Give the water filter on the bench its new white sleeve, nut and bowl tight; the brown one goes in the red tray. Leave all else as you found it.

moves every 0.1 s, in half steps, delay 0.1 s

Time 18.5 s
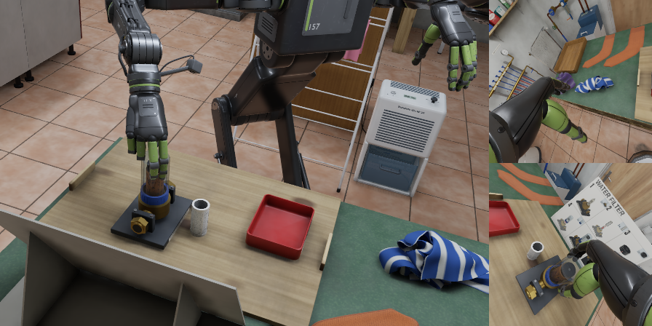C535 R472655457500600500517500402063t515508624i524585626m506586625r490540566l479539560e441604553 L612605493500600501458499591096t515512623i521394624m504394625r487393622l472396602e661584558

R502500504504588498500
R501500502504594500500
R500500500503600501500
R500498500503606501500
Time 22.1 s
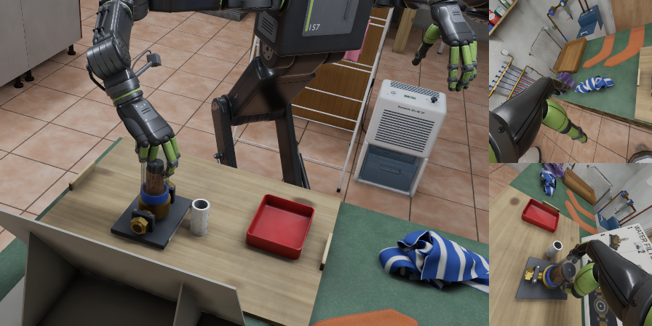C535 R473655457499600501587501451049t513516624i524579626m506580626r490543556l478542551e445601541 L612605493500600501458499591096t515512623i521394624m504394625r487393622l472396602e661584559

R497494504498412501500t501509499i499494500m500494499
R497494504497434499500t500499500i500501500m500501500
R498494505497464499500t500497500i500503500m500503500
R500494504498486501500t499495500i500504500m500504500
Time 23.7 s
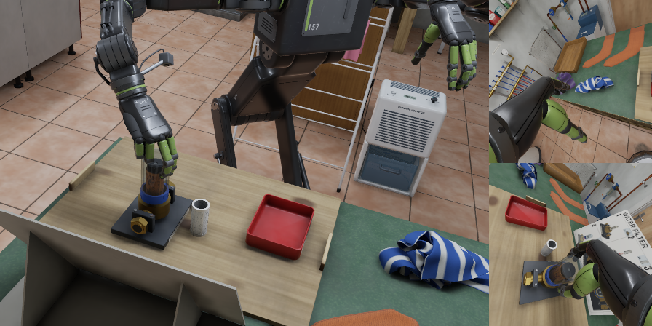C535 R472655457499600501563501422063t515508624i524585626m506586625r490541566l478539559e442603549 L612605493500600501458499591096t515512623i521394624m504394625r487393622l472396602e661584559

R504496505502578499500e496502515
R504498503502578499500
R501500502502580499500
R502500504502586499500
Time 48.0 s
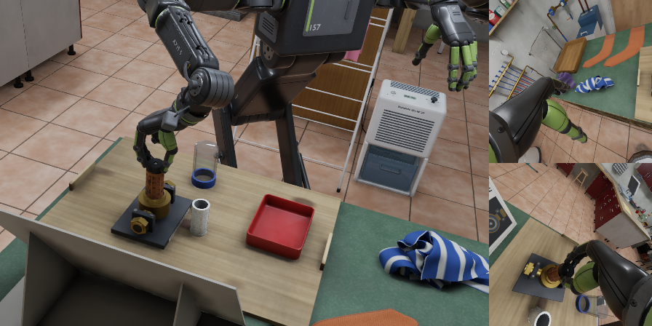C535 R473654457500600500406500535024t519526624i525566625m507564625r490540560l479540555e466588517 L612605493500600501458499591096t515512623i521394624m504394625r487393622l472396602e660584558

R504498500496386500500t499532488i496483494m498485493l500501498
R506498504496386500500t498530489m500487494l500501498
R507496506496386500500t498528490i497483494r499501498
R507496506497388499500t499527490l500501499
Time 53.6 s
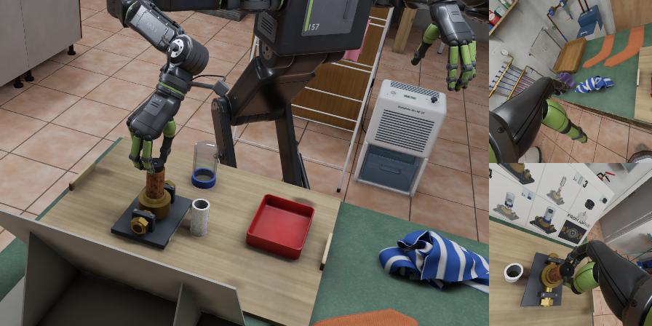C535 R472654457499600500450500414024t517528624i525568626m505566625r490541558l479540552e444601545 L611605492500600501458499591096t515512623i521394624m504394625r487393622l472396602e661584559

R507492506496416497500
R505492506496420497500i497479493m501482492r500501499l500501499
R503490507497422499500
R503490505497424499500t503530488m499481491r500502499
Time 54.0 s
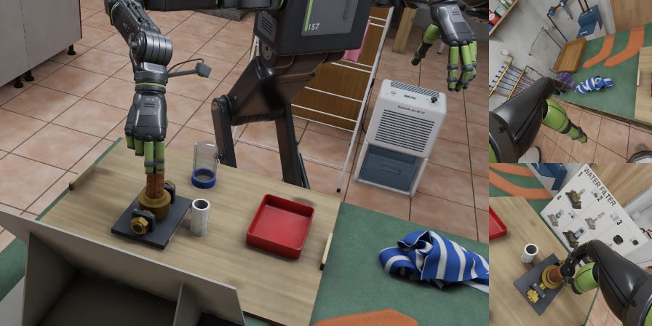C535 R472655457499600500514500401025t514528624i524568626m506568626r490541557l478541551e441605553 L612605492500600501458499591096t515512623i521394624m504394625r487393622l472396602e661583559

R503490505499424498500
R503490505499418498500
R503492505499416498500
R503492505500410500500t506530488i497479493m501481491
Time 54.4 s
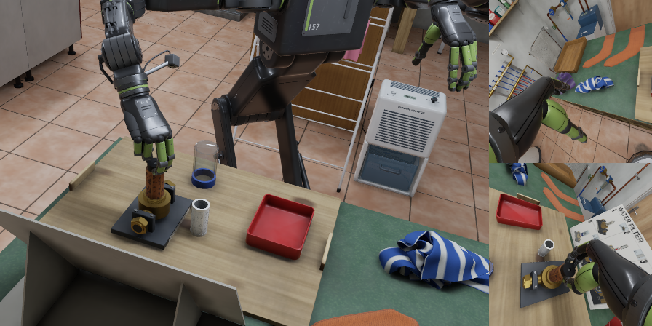C535 R473655457499600500568501427024t512528624i524567626m504567626r490543556l478541551e442603549 L612605492500600501458499591096t515512623i521394624m504394625r487393622l472396602e661583559

R500492504501400502500
R500492504500398500500t504520494i498486496m501487495
R501492506500414500500t500505499i499497499m500497499
R501492506500440500500t499499500i500502500m499502500
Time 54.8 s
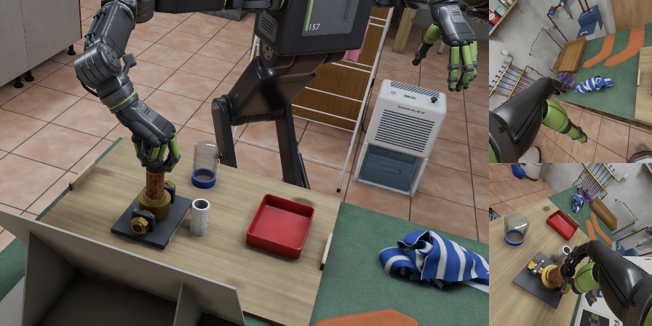C535 R473655457499600499600501491024t513528624i525567626m505567626r490543556l478541551e452597531 L612605492500600501458499591096t515512623i521394624m504394625r487393622l472396602e661583559

R501492506500468500500t499497500i500504500m499504500
Rt500493500i500506500m500506500r500499501l500500501
Rt502490500i499507500m501509500r500498504l500499504
Rt502494500i499504499m502504499r500499503l501497504
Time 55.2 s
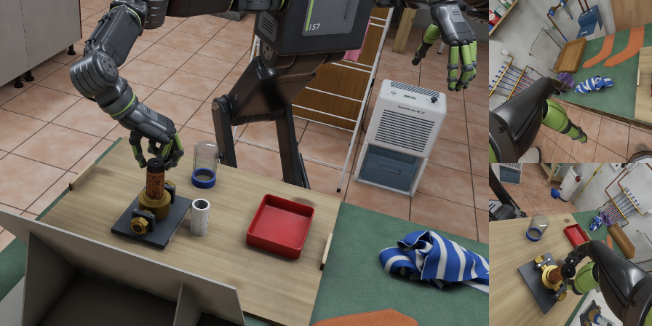C535 R473654458500600499598500520033t512524624i524572626m504572626r490543556l478541551e458596523 L612605493500600500458499591096t515512623i521394624m504394625r487393622l472396602e661583559

Rt502498500r500499506l501498505
Rl500500503
R501498502l500500503
Rr500500502
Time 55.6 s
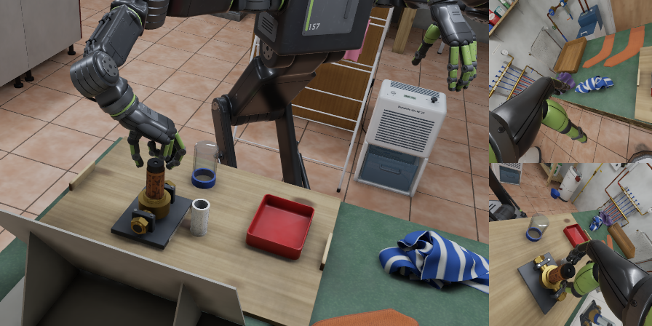C535 R473654457500600500598500520043t514518624i523576625m506576625r490541563l478539557e458596522 L612605492500600501458499591096t515512623i521394624m504394625r487393622l472396602e661583559

Rr500500502l501500502
Rr500500502
hold
hold
R504496503500520500500
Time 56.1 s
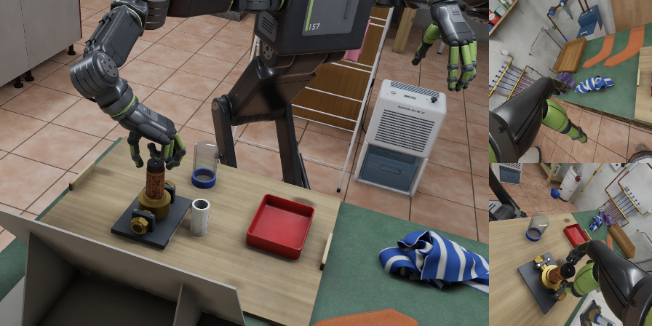C535 R473654457500600500598500520043t514518624i523576625m506576625r490541566l479539559e458596522 L612605493500600501458499591096t515512623i521394624m504394625r487393622l472396602e661583559

R504496503502548499500
R501496506502574499500
R503496505501594497500
R504494505499598498500
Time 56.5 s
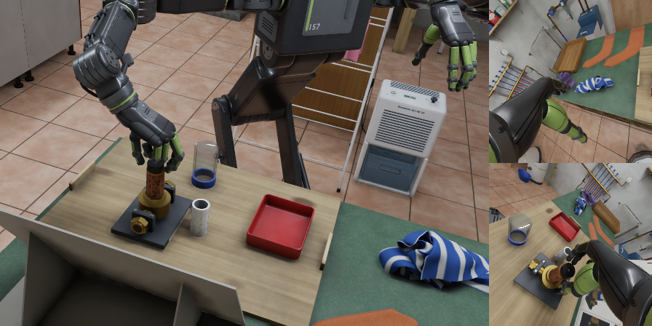C535 R473654457499600501597501478043t514518624i523576625m506576625r490541566l479539559e451598531 L612605492500600501458499591096t515512623i521394624m504394625r487393622l472396602e661583559

R504494505499592498500e463534577 Le496500497
R506494504499586498500
R507496501501582497500
R504496503501578497500
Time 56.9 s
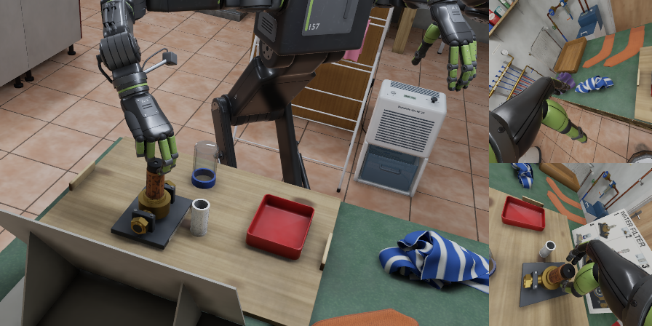C535 R473654457499600500560501420043t514518624i523576625m506576625r490541566l479539559e442604548 L612605493500600501458499591096t515512623i521394624m504394625r487393622l472396602e661584559

R504496503501576497500
R503498505502576499500e498500505
R502498504502580499500
R503498501502584499500
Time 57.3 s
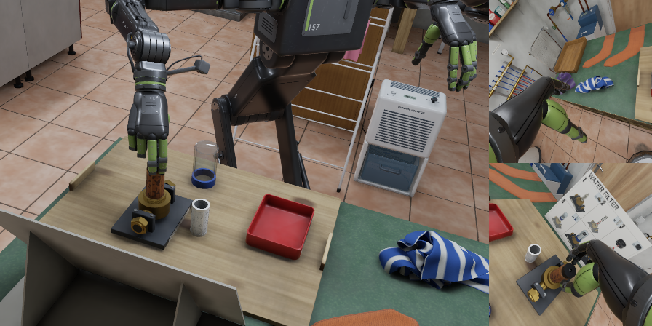C535 R473654457500600500505500400043t514518624i523576625m506576625r490541566l479539559e441605553 L612605493500600501458499591096t515512623i521394624m504394625r487393622l472396602e661584559

R503498501502590499500
R503500501504596500500
R500500500504604500500
R498500501504610500500e547472412
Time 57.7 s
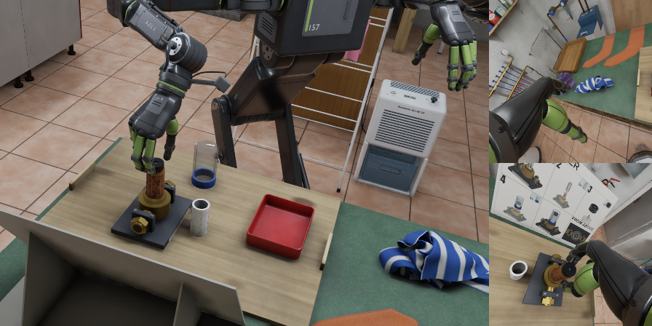C535 R474654457501600500439500421043t514518624i523576625m506576625r490541566l479539559e444602544 L612605493500600501458499591096t515512623i521394624m504394625r487393622l472396602e660584559

R498500501504614500500
R499498503504614500500e565472412 Le497498499
R499498503505614502500
R496492502504610503500t501505500i500495500m500495500
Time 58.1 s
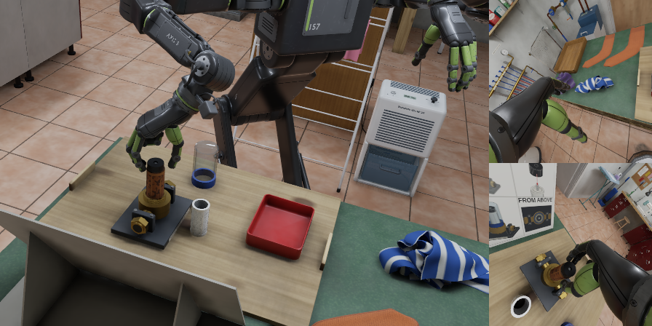C535 R473654456501600499400501494043t514518624i523576625m506576625r490541566l479539559e455596526 L612606492500600501458499591096t515512623i521394624m504394625r487393622l472396602e661583559

R500496504503592501500t501511500i500489500m500489500
R502496504502570499500t501511500m500489500
R502496504502540499500t500501500i500501500m501500500
R502496504500508500500t501506498i500500499m500500498r500500499l500500499
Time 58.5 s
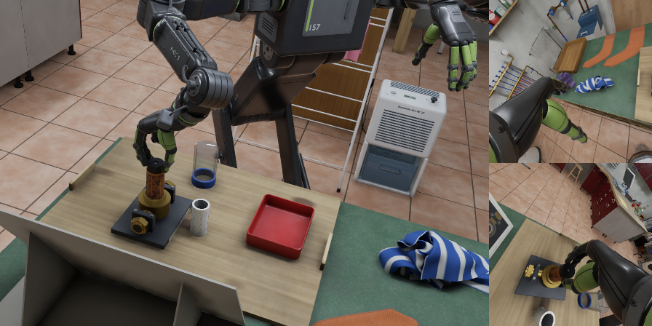C535 R473654457500600500416500554028t514525625i524568625m506568626r490541566l479539559e467595515 L612605492500600501458499591096t515512623i521394624m504394625r487393622l472396602e661583559

R502498504500478500500t502515495i499495498m500495497r500500497l500500497e493492508
R500498504500452500500t502520494i499491498m500491497
R500496504498422501500t501518495m500492498r500500497l501501497
R500496504497398499500t501519495i499490498m500491498r500500497
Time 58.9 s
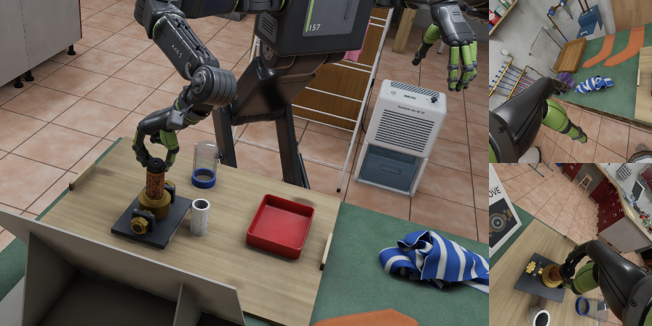C535 R474654457500600500405500532026t515528623i524568624m506568624r490541563l479539556e465594516 L612605493500600501458499591096t515512623i521394624m504394625r487393622l472396602e661583559

R502496504497388499500m500490497l501501498
R504496505498386501500t501520494r500500497l500500498
R506496504498386501500l500500498
R506496504497388499500
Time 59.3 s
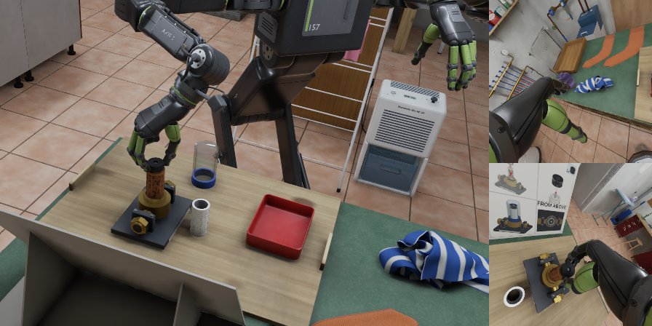C535 R473654457500600500413500450025t515528624i524569625m507568625r490541559l479540554e451598531 L611605493500600501458499591096t515512623i521394624m504394625r487393622l472396602e660583559

R506494504495392498500t501519494i498489497r500501498l500501498
R507494506495396498500e470524574
R506492504496406500500e481522553
R508492503497414499500t502518495m499488496r499501499l500501499e489516534
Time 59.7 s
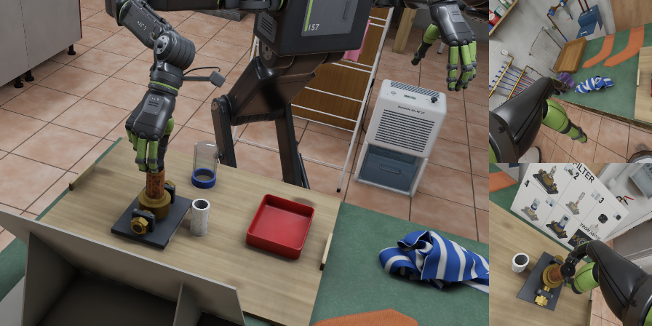C535 R473654457499600501475500403025t514529623i524569625m506569625r490541557l478541552e442603548 L611605492500600501458499591096t515512623i521394624m504394625r487393622l472396602e661583559

R506490504496418497500e495510518
R506490504496420497500e499502503
R505492502497422499500t505518494r500501499e505498487
R505492502497422499500
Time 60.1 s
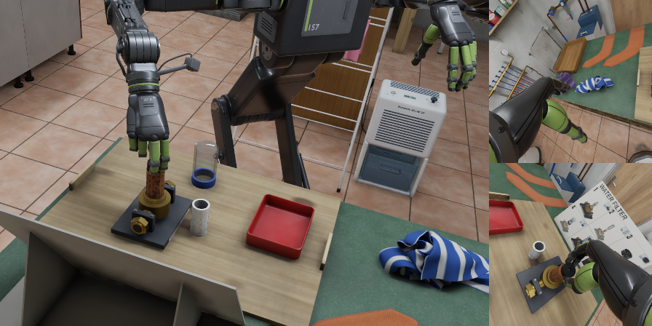C535 R473655457499600501537501407025t512529624i523568625m505569625r490542556l478542551e441605553 L612605492500600501458499591096t515512623i521394624m504394625r487393622l472396602e661583559

R505492502497420499500
R505492502499416498500
R505492502499408498500
R504492505500398500500
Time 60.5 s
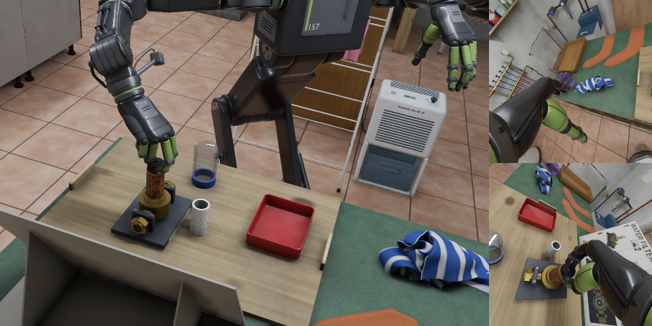C535 R473654457499600500585501448025t514528624i523568625m505568625r490543556l478542551e444602545 L612605493500600501458499591096t515512623i521394624m504394625r487393622l472396602e661583559

R504492505498402501500t502512497i499494499m500494498
R504492505499416498500t500502500i500499500m500499500
R504492505500440500500t499499500i500502500m500502500
R504494505500470500500t500497500i500504500m500504500
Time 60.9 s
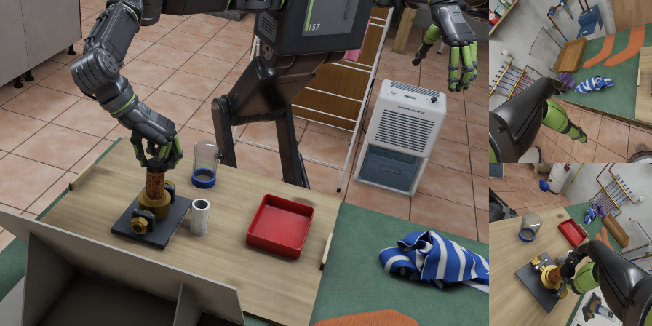C535 R473654457500600500599500512027t514526624i523568625m505568625r490543556l478542551e455596526 L612605492500600501458499591096t515512623i521394624m504394625r487393622l472396602e661583559

R504494505500502500500t500494500i500507500m500507500r500499501l500499501
R502494504502536499500t501493500i500505500m501506500r500499502
R502496504502564499500r500498506l501498505
R502498504502588499500t501498500r500499504l501499503
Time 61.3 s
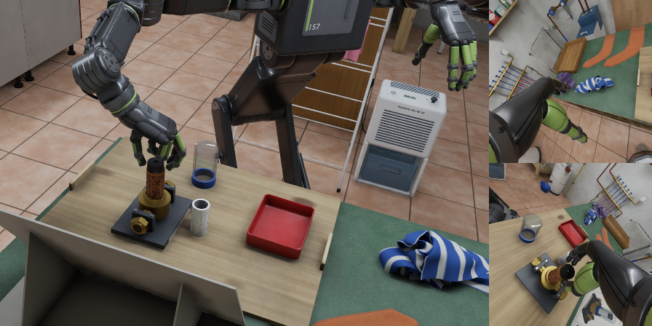C535 R473654457500600500600500501041t514519624i523575625m506575625r490542558l478541552e455596526 L612605493500600501458499591096t515512623i521394624m504394625r487393622l472396602e661583559

R502496504501600497500r500498504l501499505
R504494505500596496500r500498503l500499504e460532580
R506494504499592498500r500499503l500499504
R505496502499586498500l500500502e482524551
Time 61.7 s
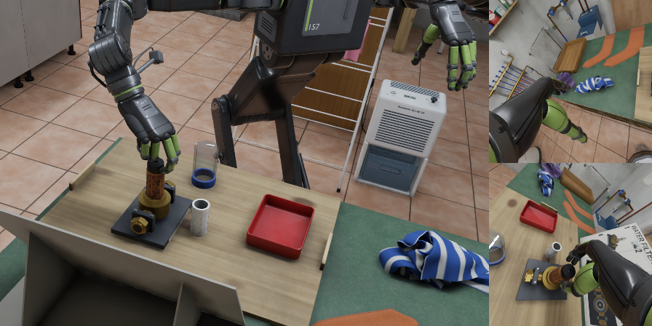C535 R473654457500600501576501435042t515518624i523575625m506575625r490539563l478539558e444602544 L612605493500600501458499591096t515512623i521394624m504394625r487393622l472396602e661583559

R504496503501582497500r500501501
R504496503501578497500r500501501
R502498504502578499500r500501501
R502498504502580499500r500500501e502498495
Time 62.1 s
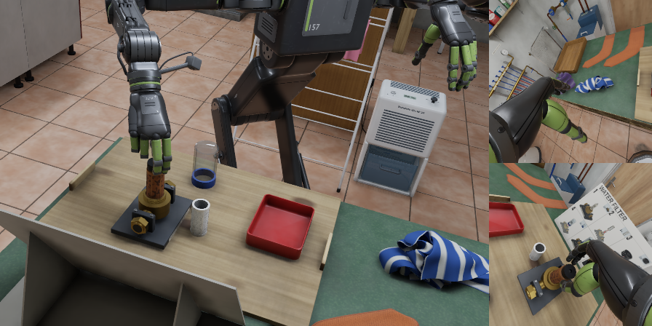C535 R474654457500600500523500403042t515518624i523575625m506575625r490540565l478539559e441605553 L612605493500600501458499591096t515512623i521394624m504394625r487393622l472396602e661583559

R504498503502582499500r500500501
R501498502502588499500
R500500500504594500500
R500500500504604500500
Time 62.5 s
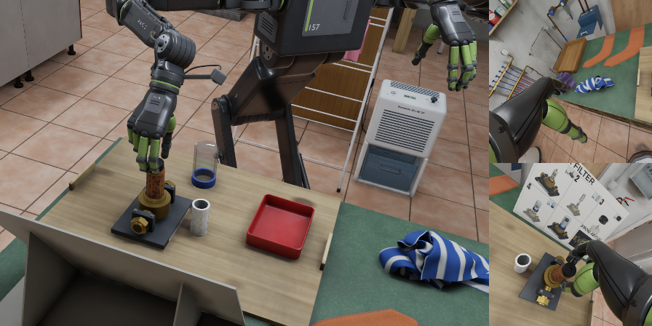C535 R473654457500600500459500409042t515518624i523575625m506575625r490540566l478539559e442603549 L612605493500600501458499591096t515512623i521394624m504394625r487393622l472396602e661583559

R498500501504610500500
R498500501504614500500e557468409
R499498503503614501500
R499496503504614503500e568474419
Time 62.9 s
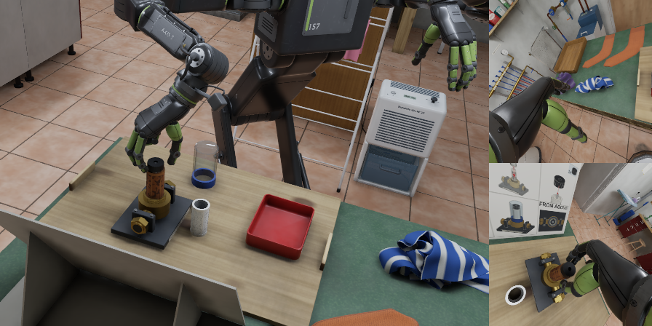C535 R473654457501600499405501468042t515518624i523575625m506575625r490540566l478539559e451598532 L612605492500600501458499591096t515512623i521394624m504394625r487393622l472396602e661583559

R499498503504612500500t500503500i500498500m500497500
R499494503502598499500t500512500i500489500m500488500
R500496504502576499500
R502496504502546499500t500501500i501500500m500499500
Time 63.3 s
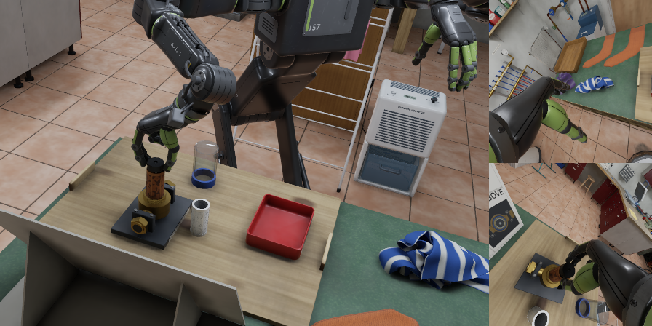C535 R473654457500600499410500543029t515525624i523569625m506568625r490540566l478539559e464594517 L612605492500600501458499591096t515512623i521394624m504394625r487393622l472396602e661583559

Rt502508498i500499499m500499498r500500499l501500499
Rt503517495i499494498m500494497r500500497l501500497
Rt503521493i498490497m500491496
Rt502519494r500500497l500500497
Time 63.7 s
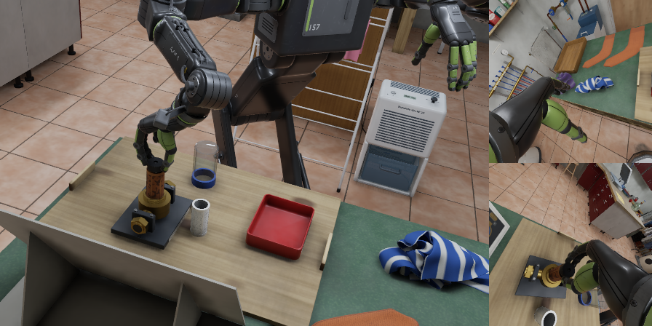C535 R474654457500600499416500555026t515527624i524568625m506567624r490540564l479539557e467595514 L612605493500600501458499591096t515512623i521394624m504394625r487393622l472396602e661583559

R502496504500482500500t502520494i498489497m499490497r500500497
R502496504500458500500r500500497l500501498
R502496504498428501500r500500497l501501498e464494532
R504496505498402501500r500501497l500501498
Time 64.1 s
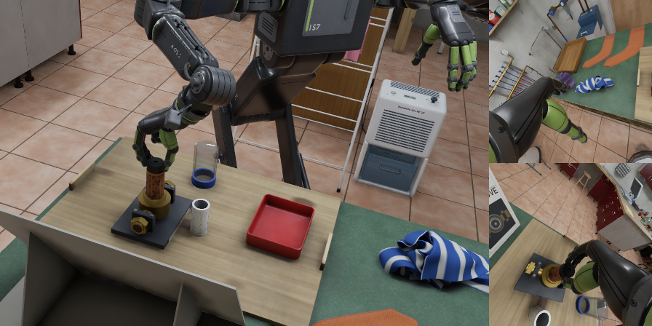C535 R474654457500600500406500535025t516527624i523568625m505566624r490540560l479540555e465595516 L612605492500600501458499591096t515512623i521394624m504394625r487393622l472396602e661583559

R504496505498388501500
R506496504497386499500i499488497r500501498l500500498
R506496504497386499500
R509494505497386499500
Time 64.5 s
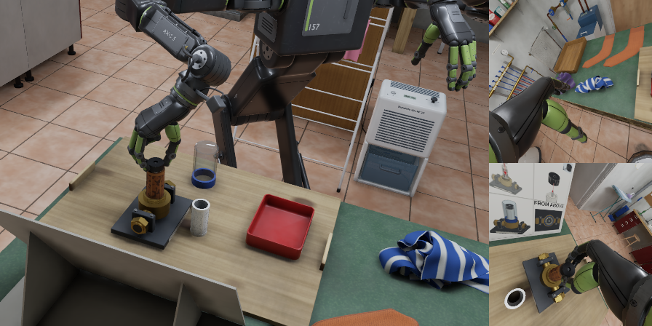C535 R473654457500600500411500454025t516529624i523569625m505567625r490541558l479541552e452597530 L611605493500600501458499591096t515512623i521394624m504394625r487393622l472396602e661583559

R509494505496390500500t500518494r499501499l500501499
R509494505495396498500e470530576
R509492505496404497500e480528556
R508492503496412497500t502517495m501488496r500502499
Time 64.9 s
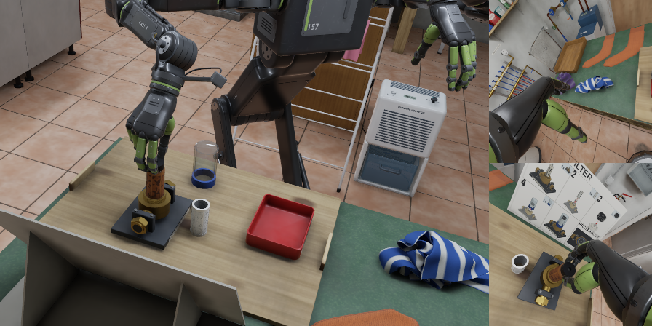C535 R473654457499600501472500404025t513529623i524569625m505568625r490542557l478542551e443603548 L611605492500600501458499591096t515512623i521394624m504394625r487393622l472396602e661583559

R508490503495418498500
R508490503496420500500
R508490503497422499500
R506490504499422498500t506519494
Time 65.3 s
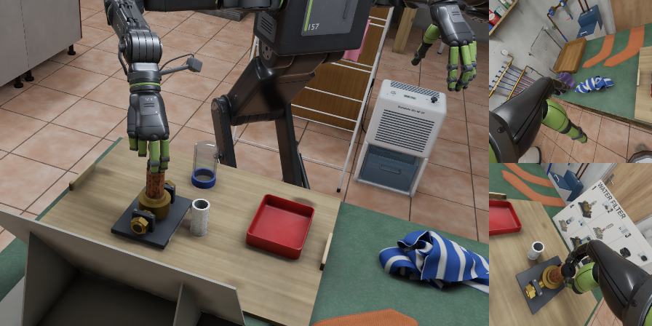C535 R473654457498600500535501406025t511528624i524568625m506568625r490543556l478542551e441605553 L612605492500600501458499591096t515512623i521394624m504394625r487393622l472396602e661583559

R506490504499418498500
R506492504497416499500
R506492504497412499500
R506492504500402500500
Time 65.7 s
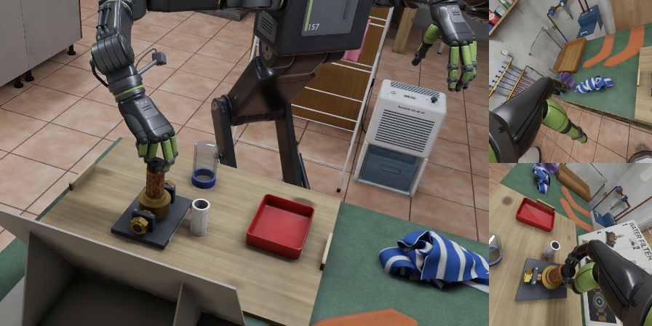C535 R473654457498600499584501445025t512528624i524567625m506567625r490543556l478542551e443602546 L612605492500600501458499591096t515512623i521394624m504394625r487393622l472396602e661583559

R504492505500398500500t504514496i499493498m500492497
R504492505500414500500t501504499i500498499m500498499
R504492505500436500500t499499500i500501500m500502500
R504492505501466497500t499498500i500504500m500504500
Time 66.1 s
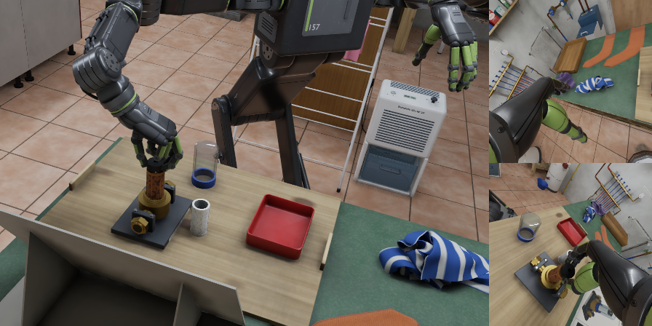C535 R473654457499600499599501510027t513526624i524567625m506567625r490543556l478542551e454597527 L612605492500600501458499591096t515512623i521394624m504394625r487393622l472396602e661583559

R503492505502496499500t499496500i500506500m500506500
R502494504502528499500t500494499i500506500m500507500r500500503l500499501
R502496504502558499500t502494500r500498506l501498505
R502498504502584499500t502497500r500496505l500499504
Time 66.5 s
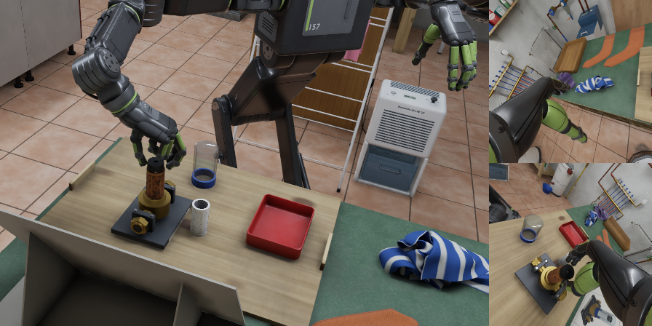C535 R474653457500600500600500504039t513520624i524574625m506574625r490543558l478541552e456596525 L612605493500600501458499591096t515512623i521394624m504394625r487393622l472396602e661583559

R502496504501598497500r500498505l500499503
R503494505501598497500r500501503l501498503
R504494505499592498500r500501503l501499503e469526574
R505496502499586498500r500500502
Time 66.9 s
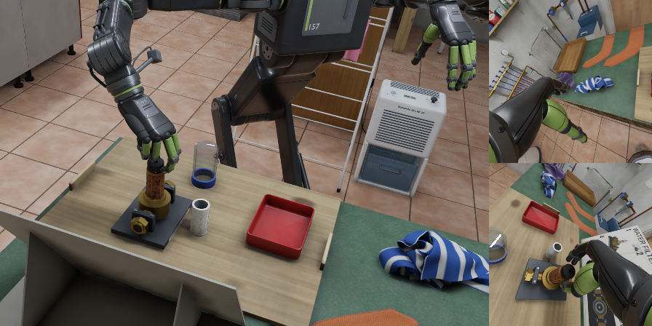C535 R473653457499600501578501438042t515518624i524575625m506576625r490541564l479538557e444601543 L612605493500600501458499591096t515512623i521394624m504394625r487393622l472396602e661583559

R505496502501582497500l500500501
R504496505501576497500i500501500r500499501l500500501e493506523
R504498503501576497500l500500501
R502498504502578499500
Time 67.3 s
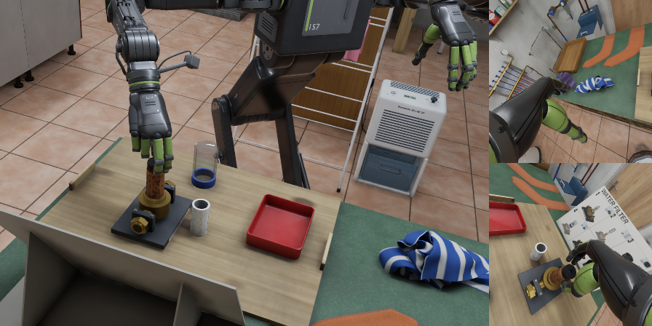C535 R474653457500600500528500404043t515518624i524575625m506576625r490540566l479538559e441604553 L612605493500600501458499591096t515512623i521394624m504394625r487393622l472396602e661583559

R502500504503580501500
R503500501502588499500
R503500501504596498500
R500500500504604500500
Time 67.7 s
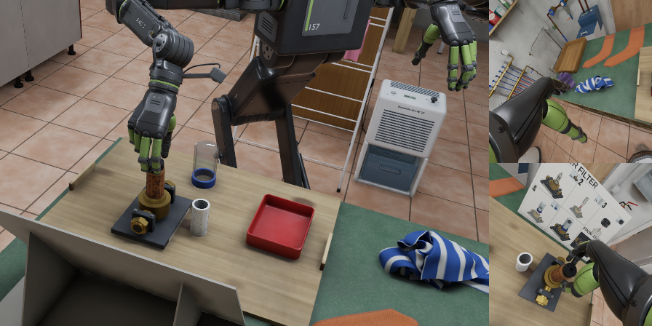C535 R474654457500600500464500407043t515518624i524575625m506576625r490540566l478539559e442602549 L612605493500600501458499591096t515512623i521394624m504394625r487393622l472396602e661583559

R498500501504610500500
R498498501503614501500e555478410
R499498503504612500500e562472411 Le497498499
R499498503504614500500
